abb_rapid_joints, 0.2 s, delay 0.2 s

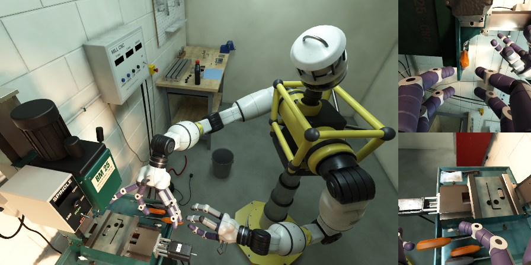R joints 71 -10 -54 62 -124 72 -104, 845 328 163, 28 59 -76, 94 -32 10, 202, tips 29 -158 208, 29 164 206, -29 -3 223, -29 -164 206. L joints -19 -7 14 135 -126 51 -48, 620 285 43, 90 -41 -12, 12 -2 99, 51, tips 29 39 234, 29 -38 234, -29 -38 234, -29 38 234. Torso joints 592. Camera 595 816 1065, -1 -76 -64, -100 2 0
T_ROB_R: MoveAbsJ [70.6,-10.5,-54.1,62.3,-124.0,72.0,-104.5], vmax, fine, tool0;
T_ROB_R: g_MoveTo 201.7;
T_ROB_R: Set_thumb [29.5,-158.4,208.0];
T_ROB_R: Set_index [29.5,163.7,206.1];
T_ROB_R: Set_middle [-29.5,-3.3,222.8];
T_ROB_R: Set_ring [-29.5,-163.7,206.2];
T_ROB_L: MoveAbsJ [-18.5,-7.0,13.8,135.4,-125.8,51.3,-47.6], vmax, fine, tool0;
T_ROB_L: g_MoveTo 51.4;
T_ROB_L: Set_thumb [29.5,38.5,234.3];
T_ROB_L: Set_index [29.5,-38.5,234.2];
T_ROB_L: Set_middle [-29.5,-38.4,234.2];
T_ROB_L: Set_ring [-29.5,38.4,234.2];
Set_torso [592.4];

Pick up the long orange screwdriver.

T_ROB_R: MoveAbsJ [70.6,-10.4,-54.1,62.3,-124.0,71.9,-104.5], vmax, fine, tool0;
T_ROB_R: Set_thumb [29.5,-158.2,208.3];
T_ROB_R: Set_index [29.5,163.9,206.6];
T_ROB_R: Set_middle [-29.5,-3.8,222.8];
T_ROB_R: Set_ring [-29.5,-163.9,206.6];
T_ROB_L: MoveAbsJ [-17.2,-6.9,13.5,134.5,-126.6,51.6,-47.1], vmax, fine, tool0;
T_ROB_L: g_MoveTo 43.6;
T_ROB_L: Set_thumb [29.5,34.5,234.3];
T_ROB_L: Set_index [29.5,-34.5,234.2];
T_ROB_L: Set_middle [-29.5,-34.4,234.2];
T_ROB_L: Set_ring [-29.5,34.4,234.2];
